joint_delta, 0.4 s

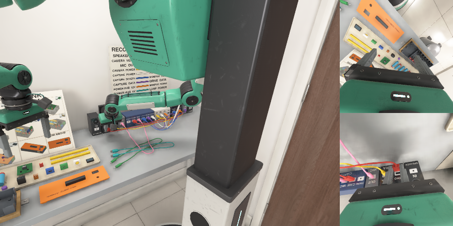R joints 22 6 -53 73 -5 -67 64, 590 -30 50, 49 -8 -87, 16 99 0, 19. L joints 18 68 -52 125 53 -78 77, 368 342 212, 0 0 -100, -41 91 0, 110. Torso joints 841. Base. Camera -291 397 548, 64 -66 -39, -70 -71 5

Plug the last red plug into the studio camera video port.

R500500500500500501499481 B500500500
